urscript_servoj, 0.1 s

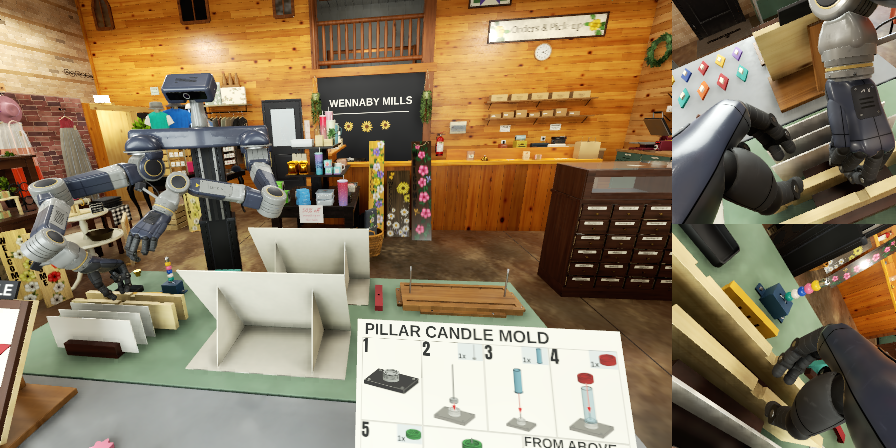R joints 52 79 -103 63 121 -95 -153, 446 -271 978, 14 31 -94, -91 41 0, 25, tips 15 27 124, 23 67 125, 6 67 125, -10 40 66, -21 39 60. L joints 0 67 -71 86 44 -70 62, 461 -183 1098, -14 -31 -94, -91 41 0, 25, tips 15 -27 124, 23 -67 125, 6 -67 125, -10 -40 67, -21 -39 60. Torso joints 697. Base. Camera 1462 135 1446, -91 27 -30, 29 96 -3
servoj([0.9048, 1.3740, -1.7967, 1.1040, 2.1179, -1.6503, -2.6700]) # right
rq_move(188) # right
set_thumb([0.015, 0.027, 0.124]) # right
set_index([0.023, 0.067, 0.125]) # right
set_middle([0.006, 0.067, 0.125]) # right
set_ring([-0.010, 0.040, 0.066]) # right
set_little([-0.021, 0.039, 0.060]) # right
servoj([-0.0084, 1.1751, -1.2315, 1.5090, 0.7725, -1.2281, 1.0865]) # left
rq_move(189) # left
set_thumb([0.015, -0.027, 0.124]) # left
set_index([0.023, -0.067, 0.125]) # left
set_middle([0.006, -0.067, 0.125]) # left
set_ring([-0.010, -0.040, 0.067]) # left
set_little([-0.021, -0.039, 0.060]) # left
set_torso([0.697])
set_base([0.000, 0.000, 0.0000])

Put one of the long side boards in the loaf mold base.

servoj([0.9050, 1.3573, -1.8012, 1.0984, 2.1053, -1.6410, -2.6763]) # right
set_thumb([0.015, 0.026, 0.124]) # right
set_index([0.023, 0.067, 0.126]) # right
set_middle([0.006, 0.066, 0.125]) # right
set_ring([-0.010, 0.041, 0.066]) # right
set_ring([-0.010, -0.041, 0.066]) # left
set_base([0.000, 0.000, -0.0001])
